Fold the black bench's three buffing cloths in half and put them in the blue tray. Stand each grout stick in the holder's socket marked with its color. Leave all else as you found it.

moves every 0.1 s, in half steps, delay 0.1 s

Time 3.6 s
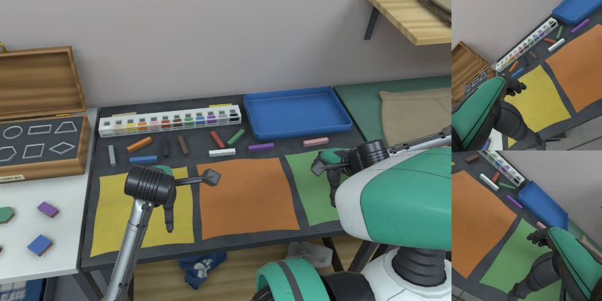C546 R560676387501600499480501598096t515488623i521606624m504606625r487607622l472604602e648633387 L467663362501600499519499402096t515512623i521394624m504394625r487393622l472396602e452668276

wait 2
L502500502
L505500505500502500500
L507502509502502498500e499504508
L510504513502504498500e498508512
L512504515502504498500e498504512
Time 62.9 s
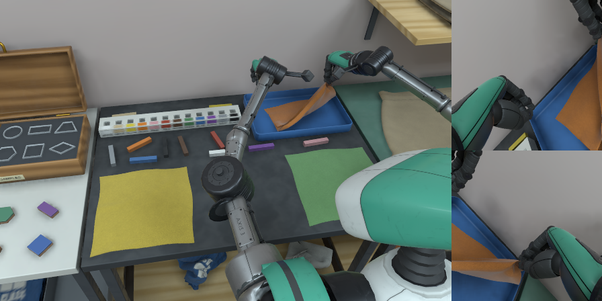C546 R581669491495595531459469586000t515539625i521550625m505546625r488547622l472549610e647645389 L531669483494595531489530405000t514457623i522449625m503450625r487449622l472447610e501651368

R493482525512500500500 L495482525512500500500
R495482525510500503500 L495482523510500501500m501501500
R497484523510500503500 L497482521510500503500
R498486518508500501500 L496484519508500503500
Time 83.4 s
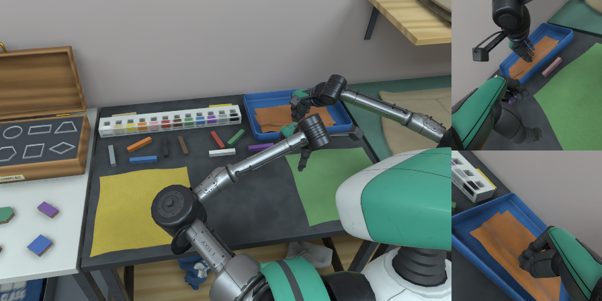C546 R555693467498600505464495593000t514541625i521550625m504553625r488551622l472553609e635649392 L549679413500600504503504400066t515494624i521413625m504413626r487413622l472411609e475659354

R498512500 L509504477496500501500
Rt501511496i499494497m500498499r500496500l500496500 L506502487
Rt503525489i498487494m500495498 L503500496498500500500
Rt506537480i497480490m500492496
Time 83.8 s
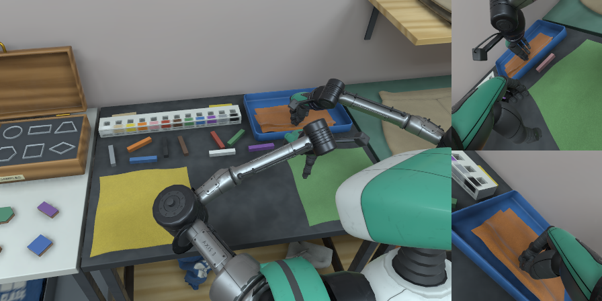C546 R555695467498600505464495593000t514541624i521549625m504552624r488550622l472552610e635651392 L550680408500600501503501400066t515494624i521413625m504413626r487413622l472411609e475660355

Rt508537480i498480490m501492496
Rm501492496
Rt508531482
hold
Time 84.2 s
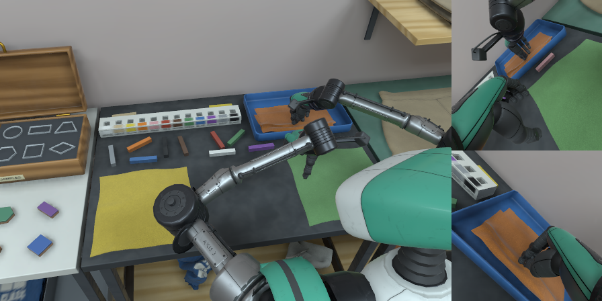C546 R555695467498600505464495593000t511549622i521545624m504554625r488547622l472549609e635651392 L551680408500600500503500400066t515494624i521413625m504413626r487413622l472411609e476659355

R500498498 L502498498
hold
hold
L500500500
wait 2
R500502498
R502504498
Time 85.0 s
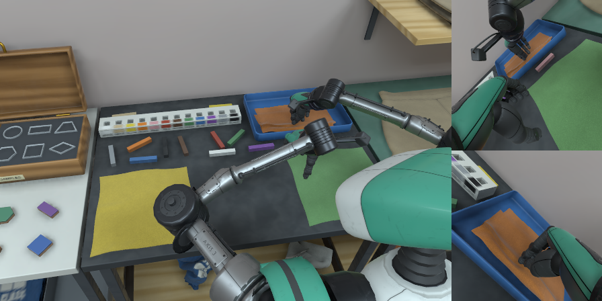C546 R555695467498600505464495593000t511549622i521545624m504554625r488547622l472549609e635650392 L551680408500600500503500400066t515494624i521413625m504413626r487413622l472411609e476659355

R502504498
R500502498
hold
hold
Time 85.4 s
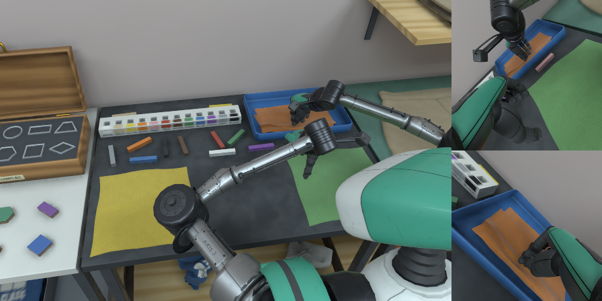C546 R555696467498600505464495593000t511549622i521545624m504554625r488547622l472549609e636651392 L551680408500600500503500400066t515494624i521413625m504413626r487413622l472411609e476659355

R500500500
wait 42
R499498496
R501498494
R501498492
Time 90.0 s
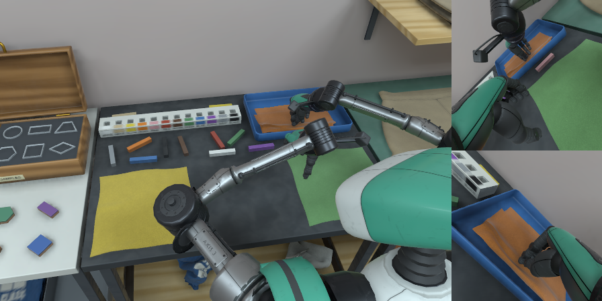C546 R555696466498600505464495593000t511549622i521545624m504554625r488547622l472549609e636651392 L551680408500600500503500400066t515494624i521413625m504413626r487413622l472411609e476659355

R503500492
R503500490
R503500490
R501500490
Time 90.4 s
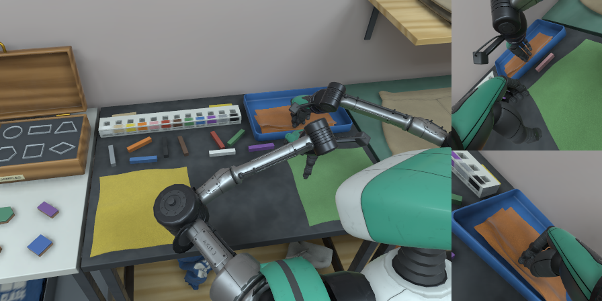C546 R555696465498600505464495593000t511549622i521545624m504554625r488547622l472549609e637651392 L551680408500600500503500400066t515494624i521413625m504413626r487413622l472411609e476659355

R501500490
R501500490
R501498490
R501498492
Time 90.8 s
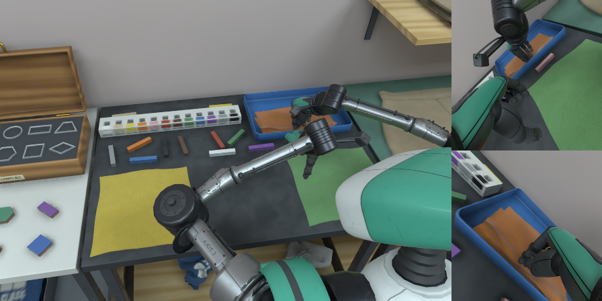C546 R555696463498600505464495593000t511549622i521545624m504554625r488547622l472549609e639651392 L551680408500600500503500400066t515494624i521413625m504413626r487413622l472411609e476659355

R501498494
R501500496
hold
hold
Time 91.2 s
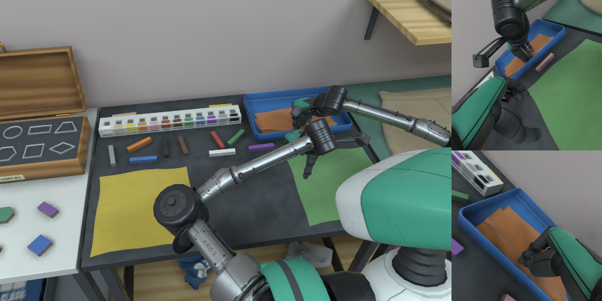C546 R556696462498600505464494593000t511549622i521545624m504554625r488547622l472549609e640651391 L551680408500600500503500400066t515494624i521413625m504413626r487413622l472411609e476659355

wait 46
R498492500
R496486503502498502500
R495482505504496501500
R495482505504496501500e500488500
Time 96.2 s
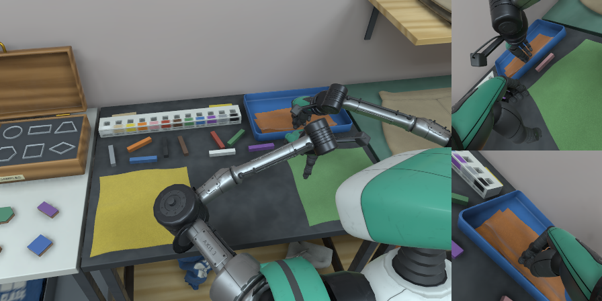C546 R555694462498600507463493593000t511549622i521545624m504554625r488547622l472549609e640650391 L551680408500600500503500400066t515494624i521413625m504413626r487413622l472411609e476659355

R493482505504496503500
R493484507504498503500
R486488514506496503500t505513494i499495497m501494497r500504500l500504500
R479496521510494503500t504508497i500498499m500496499
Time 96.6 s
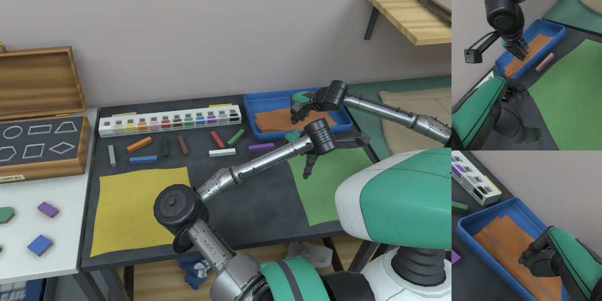C546 R553691464495599510461489592000t511549622i521545624m504554625r488547622l472549609e639649391 L551680408500600500503500400066t515494624i521413625m504413626r487413622l472411609e476660355

R473502528511494505500t504507497i501498499m500497499
R468500530511494507500t502499500i501501501m500499500
R464498533513494506500t502498500i501502501
R464498533513494506500
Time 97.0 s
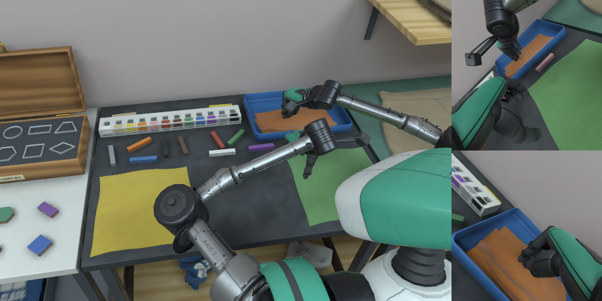C546 R547691470491598517457481588000t512547622i522548625m503555626r488551622l472553609e634651392 L551680408500600500503500400066t515494624i521413625m504413626r487413622l472411609e476660355

R466498531513494504500
R468498530511494505500
R469500526511496505500
R475500521509498505500
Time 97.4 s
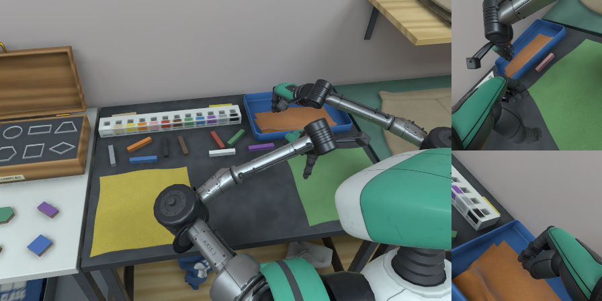C546 R539691477487596524454473585000t512546622i523549625m504555626r488551622l472553609e626653392 L551680408500600500503500400066t515494624i521413625m504413626r487413622l472411609e476660355

R483504512504498503500
R491508505
R494512501
R496514503t501500499
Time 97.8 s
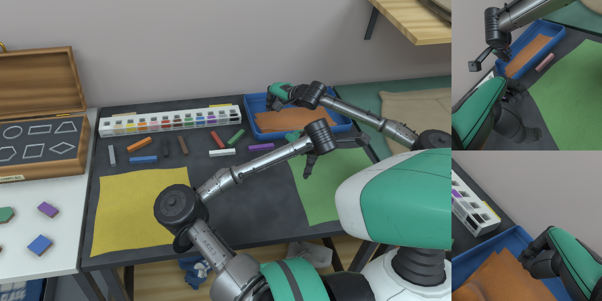C546 R535693480485595526454470583000t512546622i523549625m504555626r488551622l472553609e621655392 L551680408500600500503500400066t515494624i521413625m504413626r487413622l472411609e476660355

R496514503
R498512500m500498499
R500508498t501500500
R500506500e500496500
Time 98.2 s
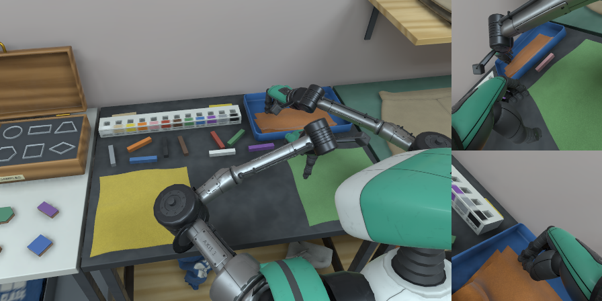C546 R535696480485595526454470583000t512545622i523549625m503554626r488551622l472553609e619656392 L551680408500600500503500400066t515494624i521413625m504413626r487413622l472411609e476660355

R500504500e498494500 Le498494498
hold
R500500498
hold
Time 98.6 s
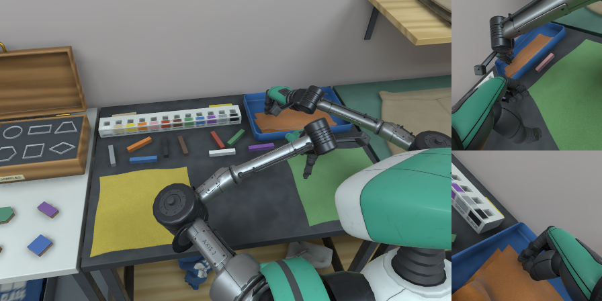C546 R535696480485595527454469583000t512545622i523549625m503554625r488551622l472553609e619656392 L551680408500600500503500400066t515494624i521413625m504413626r487413622l472411609e475659355

hold
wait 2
R500500498
R501500496
R501500494
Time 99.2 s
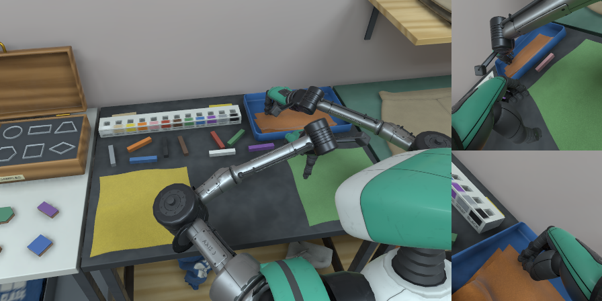C546 R535697480485595527454469583000t512545622i523549625m503554625r488551622l472553609e619656392 L551680408500600500503500400066t515494624i521413625m504413626r487413622l472411609e475659355

R501500492
R501500492
R503498492
R503498492
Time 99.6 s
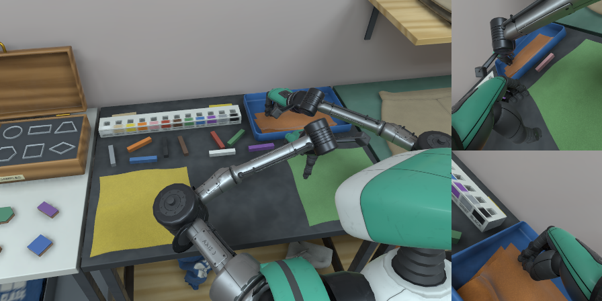C546 R535697478485595527454469583000t512545622i523549625m503554625r488551622l472553609e621656392 L551680408500600500503500400066t515494624i521413625m504413626r487413622l472411609e475659355

R503498490
R501500490
R501500492t502501500
R501500492i500499500r500498500l500499500
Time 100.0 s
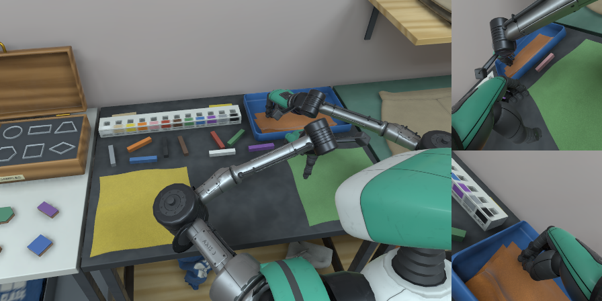C546 R535697476485595527454469583000t512545622i523549625m503554625r488551622l472553609e624656392 L551680408500600500503500400066t515494624i521413625m504413626r487413622l472411609e475659355

R501500492t504514495i498491496m501495497r500496500l500496500
R501498494t505526488i497484493m501491496
Rt507532483i496482491m501490495
Ri497482491
